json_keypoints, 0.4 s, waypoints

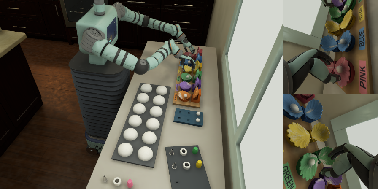R 601 1 963, 27 -33 -91, 94 31 16, 42, tips 13 11 104, 18 66 105, 4 66 105. L 598 294 928, 34 20 -92, -78 61 -16, 43, tips 12 -11 105, 17 -66 105, 3 -67 106. Base. Camera 567 -1252 1811, -17 73 -66, 98 22 -1
{"right": {"points": [569.3, 40.3, 1072.1, 572.2, -8.9, 958.4, 630.3, 10.0, 968.5], "thumb": [12.9, 11.1, 104.3], "index": [18.2, 65.6, 105.3], "middle": [3.6, 65.5, 105.3]}, "left": {"points": [556.5, 269.5, 1037.7, 573.4, 312.8, 922.7, 622.2, 274.5, 932.6], "thumb": [12.2, -11.3, 104.6], "index": [17.5, -66.4, 105.4], "middle": [3.4, -66.8, 105.6]}, "base": [0.0, 0.0, 0.000]}

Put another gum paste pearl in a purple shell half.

{"right": {"points": [591.8, -23.3, 1170.2, 583.7, -60.9, 1051.5, 650.2, -52.4, 1063.9], "thumb": [12.4, 9.2, 104.8], "index": [17.4, 69.8, 105.0], "middle": [3.6, 69.7, 105.0]}, "left": {"points": [533.8, 272.9, 1082.3, 547.3, 310.6, 964.3, 601.8, 272.8, 977.8], "thumb": [13.1, -9.3, 104.5], "index": [17.5, -69.9, 105.4], "middle": [3.4, -69.4, 105.5]}, "base": [0.0, 0.1, 0.000]}
